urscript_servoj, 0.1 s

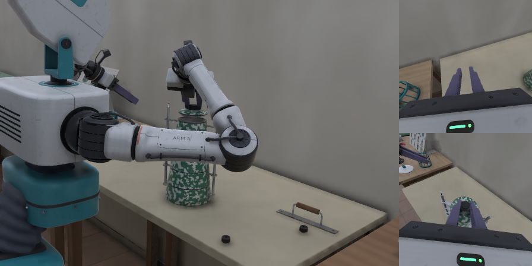R joints 85 46 -46 124 -100 83 34, 473 -82 317, 59 52 -62, 66 -75 0, 27. L joints 38 48 3 126 -125 97 19, 528 326 256, 81 -14 -57, -18 -98 -1, 24. Torso joints 242. Base. Camera -464 -1113 588, 66 70 -25, 74 -67 6
servoj([1.4852, 0.8059, -0.8023, 2.1659, -1.7410, 1.4478, 0.5972]) # right
rq_move(202) # right
servoj([0.6612, 0.8369, 0.0597, 2.2040, -2.1805, 1.6929, 0.3390]) # left
rq_move(208) # left
set_torso([0.242])
set_base([0.000, 0.000, 0.0000])

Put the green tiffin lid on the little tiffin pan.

servoj([1.4787, 0.7853, -0.8187, 2.1589, -1.7728, 1.4351, 0.6058]) # right
rq_move(254) # right
servoj([0.6597, 0.8366, 0.0620, 2.2043, -2.1787, 1.6920, 0.3379]) # left
set_base([0.000, 0.000, -0.0004])
